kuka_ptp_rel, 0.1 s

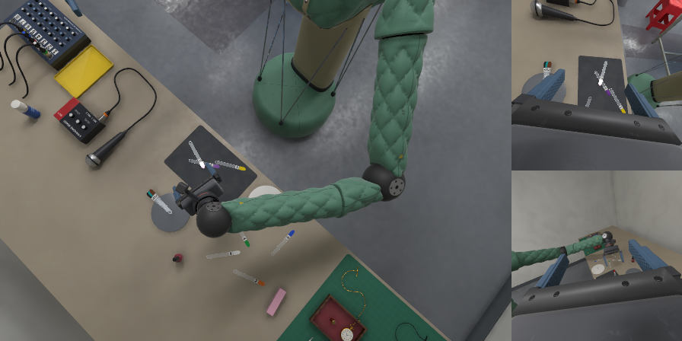R joints 44 42 -18 124 -75 54 -18, 675 -130 538, 23 97 -7, 97 -23 -3, 110. L joints 49 44 -44 93 -76 82 -59, 805 202 195, -12 -73 -68, -99 12 4, 110. Torso joints 728. Camera 773 435 1071, -14 -13 -98, -72 69 1

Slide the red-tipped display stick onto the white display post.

L: PTP_REL {A1 0.48, A2 -0.33, A3 -1.01, A4 -0.44, A5 -1.16, A6 1.08, A7 -1.80}
